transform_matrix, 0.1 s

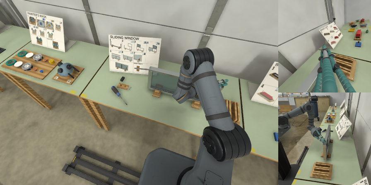R 644 -100 273, 65 -75 -8, -64 -61 46, 10. Base. Camera 7 194 879, 54 20 -82, 34 -94 0
matrix: 0.397 -0.644 0.654 0.644 0.252 -0.608 -0.753 -0.100 0.883 0.463 -0.079 0.273; gripper: 0.010
base: 0.000 0.000 0.000

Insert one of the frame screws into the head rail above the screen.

matrix: 0.402 -0.642 0.652 0.643 0.250 -0.608 -0.753 -0.101 0.881 0.466 -0.084 0.270; gripper: 0.000
